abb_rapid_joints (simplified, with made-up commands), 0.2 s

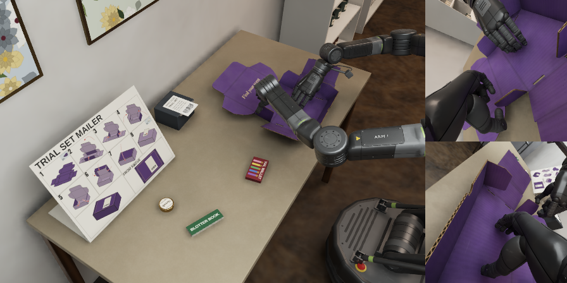R joints 69 28 -73 82 84 -55 -42, 540 -33 17, 16 0 -99, 11 99 2, 83, tips 14 -3 124, 21 95 125, 4 94 125, -12 95 122, -28 96 107. L joints 76 28 -68 61 94 -59 -71, 653 134 69, 35 2 -94, -6 100 0, 19, tips 17 -22 107, 17 -70 108, 7 -43 74, -10 -40 66, -21 -39 60. Torso joints 243. Base. Camera 170 1196 1089, 38 -57 -73, -83 -55 0
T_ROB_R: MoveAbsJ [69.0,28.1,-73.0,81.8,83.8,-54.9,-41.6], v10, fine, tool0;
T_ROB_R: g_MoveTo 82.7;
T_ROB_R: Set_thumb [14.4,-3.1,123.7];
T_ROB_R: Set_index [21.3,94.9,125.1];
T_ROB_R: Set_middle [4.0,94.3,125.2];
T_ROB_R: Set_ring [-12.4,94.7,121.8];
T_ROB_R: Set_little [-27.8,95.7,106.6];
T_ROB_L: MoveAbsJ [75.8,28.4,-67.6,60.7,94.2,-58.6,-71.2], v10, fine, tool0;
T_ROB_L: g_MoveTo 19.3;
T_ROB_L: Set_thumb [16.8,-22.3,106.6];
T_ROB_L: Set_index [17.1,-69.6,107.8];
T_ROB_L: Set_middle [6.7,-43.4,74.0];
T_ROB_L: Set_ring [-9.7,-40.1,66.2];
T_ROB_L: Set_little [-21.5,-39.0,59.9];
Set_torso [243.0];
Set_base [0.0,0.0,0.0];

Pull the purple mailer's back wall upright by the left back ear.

T_ROB_R: MoveAbsJ [67.7,28.1,-73.0,80.9,84.4,-53.9,-43.3], v40, fine, tool0;
T_ROB_R: g_MoveTo 67.7;
T_ROB_R: Set_thumb [16.3,3.1,124.7];
T_ROB_R: Set_index [20.8,93.9,125.5];
T_ROB_R: Set_middle [4.1,94.5,125.2];
T_ROB_R: Set_little [-27.7,95.5,106.7];
T_ROB_L: MoveAbsJ [74.7,27.9,-67.4,59.6,94.1,-57.9,-72.5], v80, fine, tool0;
T_ROB_L: g_MoveTo 16.0;
T_ROB_L: Set_thumb [16.7,-23.5,106.6];
T_ROB_L: Set_index [17.1,-64.6,107.8];
T_ROB_L: Set_ring [-9.8,-39.9,66.6];
T_ROB_L: Set_little [-21.2,-39.7,59.5];
Set_base [-0.1,0.0,0.0];
